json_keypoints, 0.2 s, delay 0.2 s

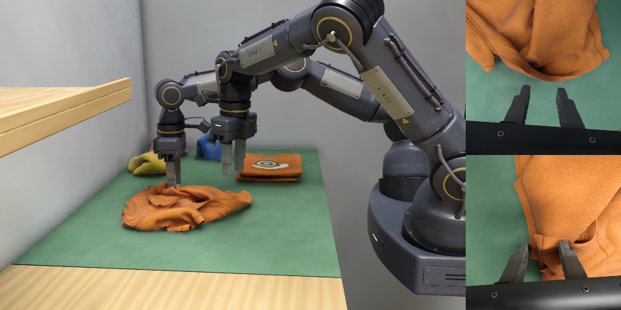R 656 -75 820, 0 0 -100, 0 100 0, 40. L 491 37 892, 5 -3 -100, -50 -87 0, 34. Base. Camera 355 1081 1192, 13 -96 -25, -99 -12 -2
{"right": {"points": [657.0, -75.3, 940.0, 656.6, -105.4, 820.0, 656.3, -45.3, 820.0]}, "left": {"points": [485.6, 40.5, 1011.7, 477.8, 13.0, 892.1, 504.7, 60.2, 891.8]}, "base": [0.0, 0.0, 0.000]}

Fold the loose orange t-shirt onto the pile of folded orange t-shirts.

{"right": {"points": [656.5, -75.3, 936.8, 656.7, -105.4, 816.8, 656.4, -45.3, 816.8]}, "left": {"points": [485.6, 40.4, 1011.8, 477.7, 13.0, 892.1, 504.7, 60.2, 891.9]}, "base": [0.0, 0.1, 0.000]}
